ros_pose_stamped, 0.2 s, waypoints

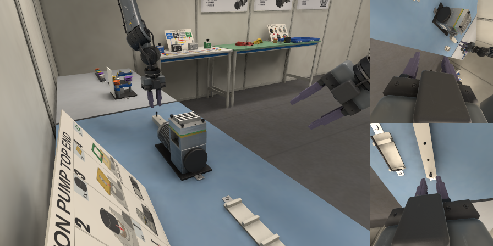R 214 -346 87, 0 0 -100, 93 -38 0, 26. L 300 283 227, 0 -71 -71, 0 -71 71, 58. Base. Camera 854 408 434, -67 -61 -42, -66 75 -3
right_pose: {position: {x: 0.2142, y: -0.3458, z: 0.0866}, orientation: {x: -0.829, y: -0.559, z: 0.000, w: 0.003}}
right_gripper: {position: 0.0259}
left_pose: {position: {x: 0.3000, y: 0.2826, z: 0.2274}, orientation: {x: 0.924, y: 0.000, z: 0.001, w: 0.383}}
left_gripper: {position: 0.0577}
base: {forward: 0.0000, left: 0.0000, turn_left: 0.000}

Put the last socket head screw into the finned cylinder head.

right_pose: {position: {x: 0.2124, y: -0.3478, z: 0.0814}, orientation: {x: -0.831, y: -0.557, z: 0.001, w: 0.002}}
left_pose: {position: {x: 0.3004, y: 0.2829, z: 0.2274}, orientation: {x: 0.923, y: -0.006, z: 0.002, w: 0.384}}
base: {forward: 0.0002, left: 0.0002, turn_left: -0.001}
